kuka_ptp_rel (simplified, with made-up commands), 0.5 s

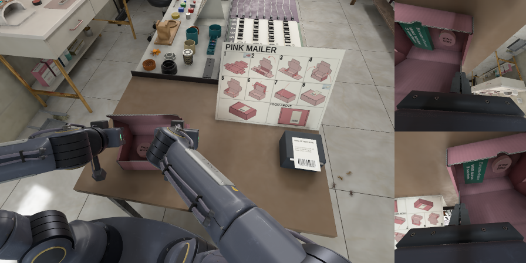R joints 14 -4 54 125 -52 41 64, 396 -85 153, 68 8 -73, -8 100 3, 2. L joints -37 -4 10 128 -59 58 85, 368 117 151, 67 11 -73, -19 98 -3, 2. Torso joints 410. Base. Camera 49 -205 677, 56 12 -82, 16 -99 -3

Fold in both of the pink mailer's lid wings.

R: PTP_REL {A1 1.06, A2 -3.38, A3 0.92, A4 6.62, A5 -10.15, A6 -6.34, A7 9.72}
R: GRIP(0.1)
L: PTP_REL {A1 -0.84, A2 -1.19, A3 1.90, A4 6.38, A5 -8.68, A6 -1.77, A7 8.76}
L: GRIP(25.8)
